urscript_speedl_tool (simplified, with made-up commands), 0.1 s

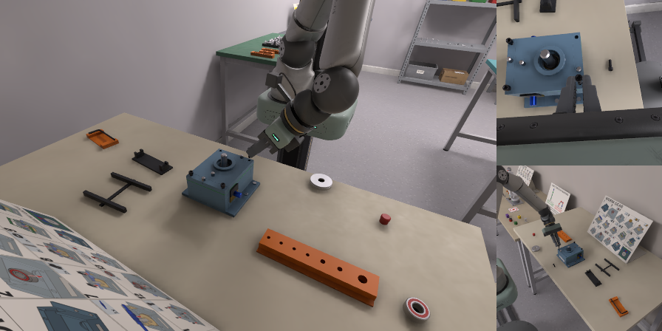R 26 320 504, -57 76 31, 48 0 88, 9. Base. Camera 421, 2 59 81, 100 -4 0

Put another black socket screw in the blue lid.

speedl(in_tool([-0.017, 0.000, 0.020, 0.00, 0.00, 0.00]), a=5)
rq_move(255)
set_base([0.000, 0.000, 0.00])
